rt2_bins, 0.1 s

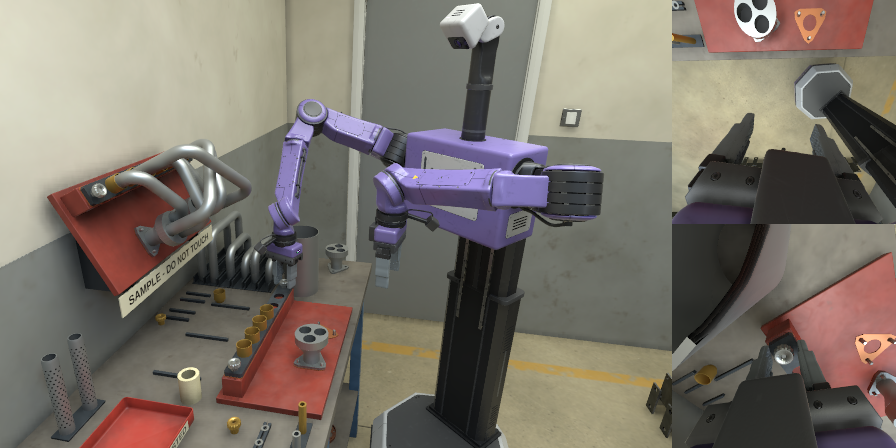R 467 -282 894, 1 0 -100, -37 93 -1, 38. L 404 71 1051, 0 0 -100, -87 -50 0, 81. Base. Camera 1061 717 1523, -57 -74 -36, -79 61 2

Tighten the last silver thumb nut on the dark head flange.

0 128 128 128 128 128 128 153 128 128 128 128 128 128 35 128 128 128
